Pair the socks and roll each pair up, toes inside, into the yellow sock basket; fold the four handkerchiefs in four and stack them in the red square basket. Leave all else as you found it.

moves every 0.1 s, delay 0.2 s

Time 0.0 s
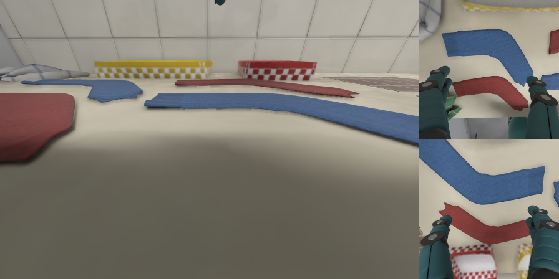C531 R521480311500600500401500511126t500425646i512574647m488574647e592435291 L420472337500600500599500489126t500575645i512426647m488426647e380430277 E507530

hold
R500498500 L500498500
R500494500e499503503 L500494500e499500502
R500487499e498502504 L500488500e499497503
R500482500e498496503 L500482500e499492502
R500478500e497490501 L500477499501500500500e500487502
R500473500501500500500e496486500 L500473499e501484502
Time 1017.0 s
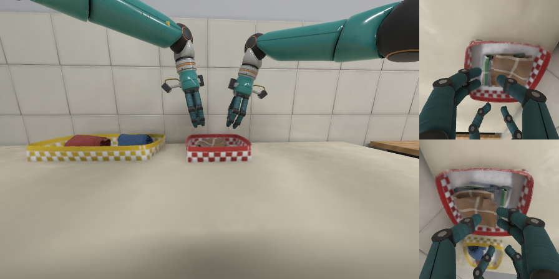C512 R519513377471595510510513401025t500478645i512520646m488521646e578474312 L491514369520598504490498600025t500521645i512480646m488479646e435456307 E497512

R494507522511501496500t500503501i500496501m500496501 L502508511501501504500t500501500i500499500m500499500
R495508519508501496500t500504500i500497500m500496500 L502508509t500497499i500502499m500503499
R496508516506502497500t500501500i500499500m500499500 L502508507501500502500t500500501i500500501m500500501
R496510513504502498500t500505498i500495498m500496498 L501509505501500502500t500498500i500502500m500502500
R496511512504502498500t500501500i500499500m500499500 L501509504501501502500t500494498i500505499m500505499
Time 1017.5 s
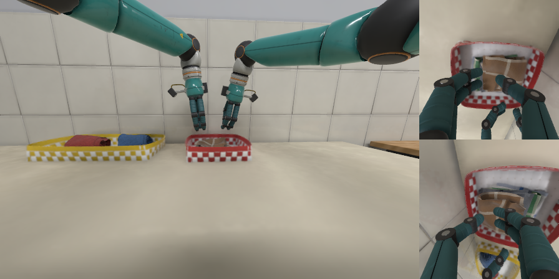C512 R516516390477593529509531405015t500483645i512515647m488516647e572474313 L492518375513599504491497600022t500520645i512481646m488481646e447460308 E497512

R496511511504502497500t500504499i500497499m500497499 L501509504501501502500t500501500i500499500m500500501
R497511511504501497500t500501501i500499501m500499501 L501509504501500502500t500501501i500499501m500499501
R497511511504501498500i500499500m500499500 L501509504501500502500t500504502i500498501m500498501
R497510511504502498500t500504499i500496499m500497499 L501509503
R498506506t500501500i500499500m500499500 L501505502
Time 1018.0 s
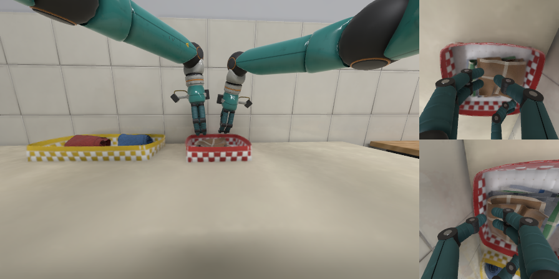C512 R514521397483592536507538408008t500487645i512512646m488513646e565476314 L492523377510599506492495600018t500518645i512483646m488483647e452463308 E497512

R499502502t500504498i500496499m500497499
Rt500499501i500501501m500501501 L500500500
Rt500504499i500498499m500498499
Rt500498501i500502501m500500501
R500502500t500498501m500500501 L500502500
R500504500 L500504500
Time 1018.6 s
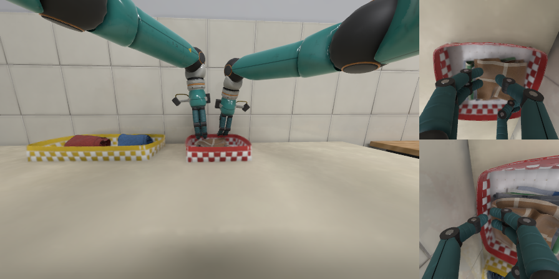C512 R513524400485591539506541409003t500490645i512509646m488511646e562477314 L492525378509599506493495600020t500519646i512482647m488482647e454465307 E497512

R500505500 L500505500
R500505500 L500505500
R500505500 L500505500
R500505501 L500505500
R500504501 L500504500
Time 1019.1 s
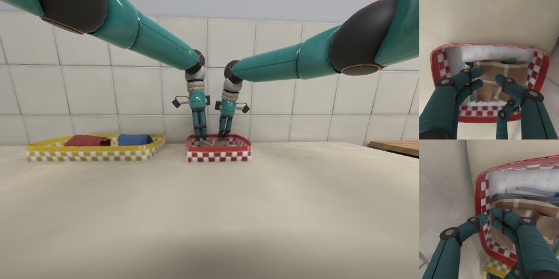C512 R513526400485591539506541409006t500488645i512510647m488511647e562478314 L492527378509599506493495600020t500519646i512482647m488482647e454466308 E497512

R500504500 L500504500
R500505500 L500505500
R500505500 L500505500
R500504500 L500504500
R500504500 L500504500
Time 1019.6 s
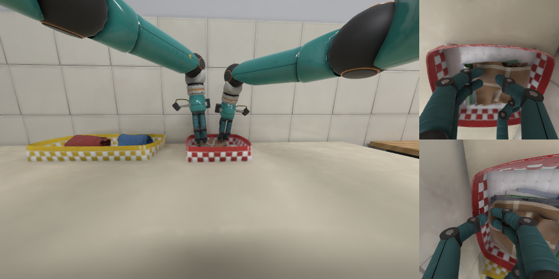C512 R513529400485591539506541409006t500488645i512510647m488511647e562480314 L492530378509599506493495600020t500519646i512482647m488482647e454467308 E497512

R500505500 L500505500
R500505500 L500505500
R500505500 L500505500
R500505500e500498500 L500504500
L500503500
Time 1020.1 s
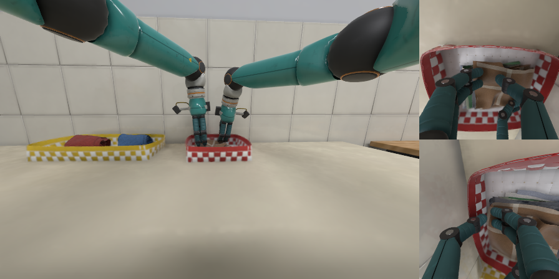C512 R513531400485591539506541409006t500488645i512510647m488511647e562481314 L492532378509599506493494600020t500519646i512482647m488482647e454468308 E497512

R500500501i500501500
hold
hold
hold
hold
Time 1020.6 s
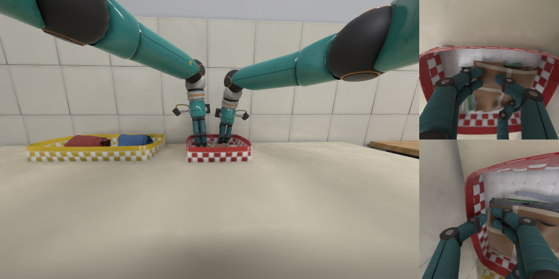C512 R513532400485591539506541409006t500488645i512511647m488511647e561480314 L492533378509599506493495600020t500519646i512482647m488482647e454469308 E497512

R500501500 L500501500
R500502500 L500502500
R500503500 L500503500
R500503500
R500503500 L500502500
R500503500 L500503500
R500503500
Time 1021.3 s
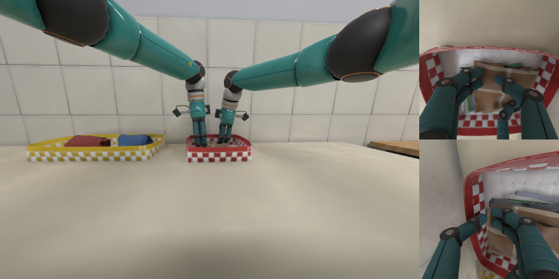C512 R513533400485591539506541409006t500488645i512511646m488511647e561481314 L492534378509599506493495600020t500519646i512482647m488482647e454470308 E497512

L500502500
hold
Ri500502501
hold
Ri500503501 Lt500500499
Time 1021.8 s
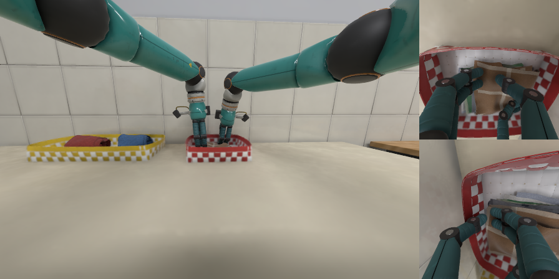C512 R513534400485591539506541409005t500488645i512510646m488511647e561481314 L492535378509599506493494600020t500519646i512482647m488482647e454470308 E497512

R500499500 L500498501
R500496500i500503502 L500495501
R500493500i500504502 L501492500
R500491499 L500491500t500500501
R500490499i500501500 L500491500
R500490499i500499499 L500491500
R500491498i500498499 L500491499
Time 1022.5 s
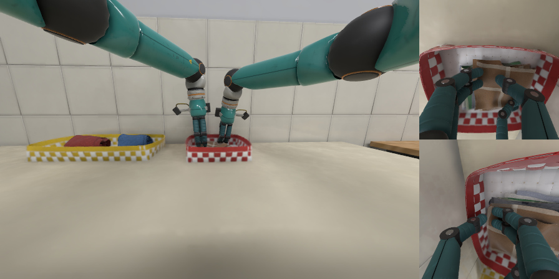C512 R513532400485591539506541409007t500488645i512513648m488511647e562480314 L493532378509599506493494600020t500519645i512482647m488482647e454469308 E497512

R501490497 L499490499
R503488493498499501500t500497500i500502500m500504500 L498489498t500502500i500498500m500498500
R505487489494499502500 L498487497499500498500
R507486486491499504500t500494500i500506500m500506500 L497485496499500496500t500504500i500496500m500496500
R508485483490498505500 L496484496499500495500
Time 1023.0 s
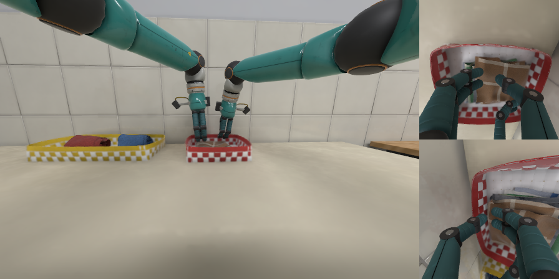C512 R514526398484591538507540408007t500487646i512512647m488511647e565478314 L492527377509599506493494600021t500520646i512482647m488482647e453466308 E497512

R509484482490498504500t500493500i500507500m500507500 L496484495499500495500t500504500i500496500m500496500
R509484481490498504500m500505500 L496484494498500496500
R508483482490498504500t500493500i500507500m500507500 L496483495498499496500t500504500i500496500m500496500
R509484482490499504500 L496484495499499496500
R509484482490499505500t500493500i500507500m500507500 L496484495499500496500t500504500i500496500m500496500
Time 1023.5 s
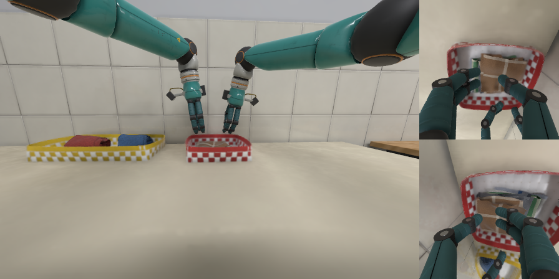C512 R518518389476595522507524403024t500479646i512520647m488520647e571474313 L491519375516599504492497600031t500525646i512477647m488477647e444461308 E497512

R509485481490498505500 L496484495499500495500
R507488485492498503500t500497500 L497488496499500496500
R503494493 L498494498
hold
hold
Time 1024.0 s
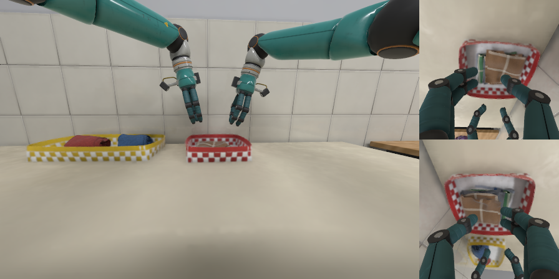C512 R522510379469595505509508401039t500471646i512528647m488527647e576472312 L489510372524597503491499600040t500529646i512473647m488473647e437457307 E497512

hold
R503495491499503499500t500496500i500504500m500504500 L497496493500502501500t500504500i500496500m500496500
R507490483498505499500 L493491486500504501500t500503500
R509488480498506499500t500492500i500507500m500507500e523495494 L490487482500505501500t500507500i500492500m500492500
R508489480498506498500t500497500i500503500m500503500e520494494 L490488482499506501500t500503500i500497500m500497500
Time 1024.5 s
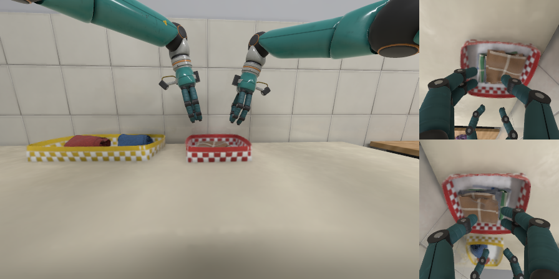C512 R523509377469595504508507401041t500470646i512529647m488529647e577472312 L488509371524597502492500600041t500530646i512472647m488472647e435456307 E497512

R508488481498506498500t500492500i500508500m500508500e518494494 L490489483499506501500t500508500i500492500m500492500
R508488481497505498500t500497500i500504500m500504500e517495494 L491489484500506501500t500503500i500497500m500497500e482488494
R509488480498505498500t500491500i500510500m500510500 L491489483500506501500t500509500i500490500m500490500
R509489480498506498500t500497500i500503500m500503500 L490488483499506501500t500503500i500497500m500497500
R508490480498506499500t500490500i500510500m500510500 L490490483499506501500t500510500i500490500m500490500
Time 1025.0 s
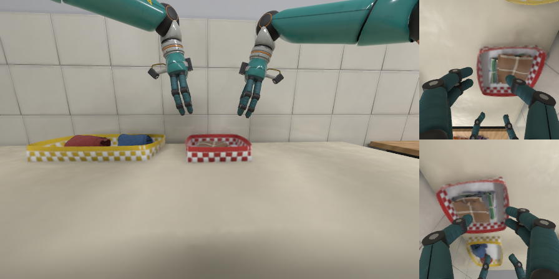C512 R527502366473596504497503400058t500462646i512537647m488537647e588469309 L483503362522598500503499600058t500538646i512463647m488463647e425450304 E497512

R508491480497505499500t500496500i500504500m500504500 L489491483500505501500t500504500i500496500m500496500
R509492479498506498500t500490500i500510500m500510500 L488492483500506501500t500510500i500490500m500490500
R509493479499506498500t500496500i500504500m500504500 L487493483500507501500t500504500i500496500m500496500
R509495479499506498500t500491500i500509500m500509500 L487495482500507501500t500509500i500490500m500490500
R510496479499507498500t500496499i500504499m500504499 L486496482500506501500t500504499i500496499m500496499
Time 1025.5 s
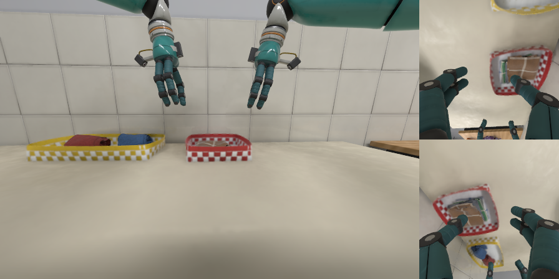C512 R532497355476597504486500401076t500453646i512546647m488546647e597466305 L477497353520598498513499599076t500547646i512454647m488454647e416446300 E497512

R510496478499507498500t500491499i500509499m500509499 L485497483500506501500t500509499i500491499m500491499
R510496478499506498500t500497500i500503500m500503500e514493490 L485497483500507502500t500503500i500497500m500497500
R509497478499506498500t500491500i500509500m500509500e516493488 L486497482500507502500t500509500i500491500m500491500
R510497478499507498500t500499500i500501500m500501500 L486497482500507501500t500501500i500499500m500499500
R510497478499507498500t500492500i500508500m500508500 L485497482499507501500t500508500i500492500m500492500
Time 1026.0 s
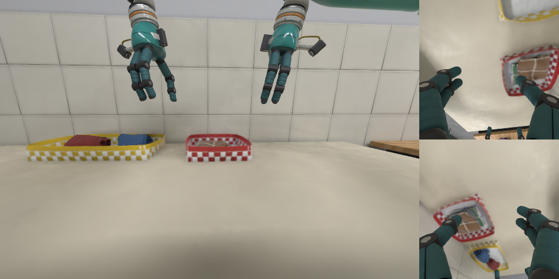C512 R538495343481598505474500403097t500442645i512556647m488556647e605464299 L470495343517598497526499597096t500557645i512444646m488444647e406444295 E497512

R509495479499506499500t500498500i500502500m500502500 L485496483500506501500t500502500i500498500m500498500
R510497478499506498500t500490500i500510500m500510500 L486497483500507501500t500510500i500490500m500490500
R510497478499507498500t500498500i500502500m500502500 L486497483500507502500t500502500i500498500m500498500
R509497479499507498500t500491500i500509500m500509500 L485497482500507502500t500509500i500490500m500491500
R509497480499506498500t500495501i500507500m500507500 L486496484500506501500m500493500
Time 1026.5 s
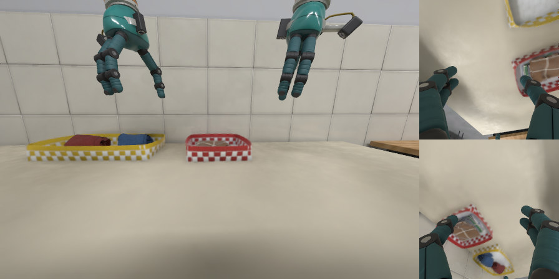C512 R543493332485599507462500407112t500435646i512564647m488564647e613462293 L462493334515599495538499593112t500565646i512436647m488436647e397443289 E497512

R506498487499503499500t500494500 L491498490t500507500e492497492
R502499495499501500500t500497500 Li500498500e499495497
hold
hold
hold
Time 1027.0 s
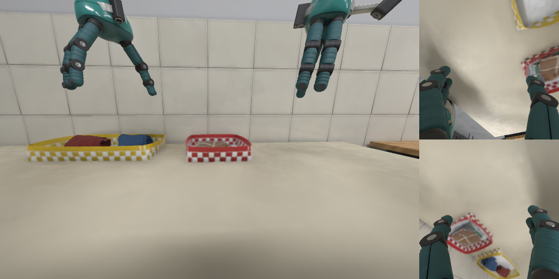C512 R547492324488599507455500411126t500426646i512574647m488574647e617460289 L457492327513599494545499589126t500575646i512426647m488426647e392442284 E497512

hold
hold
hold
hold
hold
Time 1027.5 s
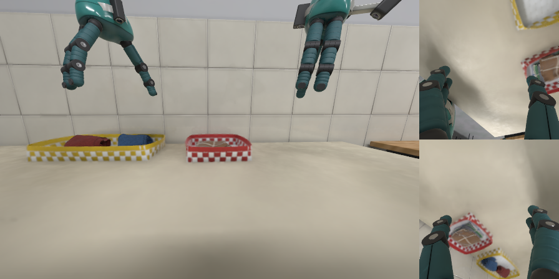C512 R546492324488599506455500411126t500425646i512574647m488574647e617460289 L457492327513599494545500589126t500575646i512426647m488426647e392442284 E497512

hold
hold
hold
hold
hold
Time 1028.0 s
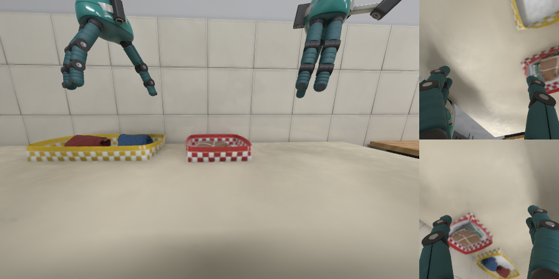C512 R546492324488599506455500411126t500425646i512574647m488574647e617460289 L457492327513599494545500589126t500575646i512426647m488426647e392442284 E497512

done
